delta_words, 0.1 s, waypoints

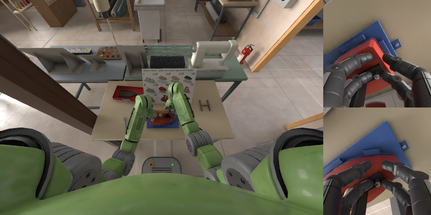R 71 738 373, -5 99 -10, 85 -1 -52, 15, tips 18 -15 147, 18 16 147, -18 16 146, -18 -15 146. L -82 738 339, 6 99 10, -85 0 52, 15, tips 18 16 147, 18 -15 146, -18 -16 147, -18 16 146. Base. Head 0 60. Camera 827, 0 87 50, 100 0 0

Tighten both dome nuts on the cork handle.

R right 1 up 1 tipaway 0t500500500i500500500m500499500r500500500 L right 0 tipaway 0 open 1t500499499i500500500m500501500r500501500 B500500500 E500499
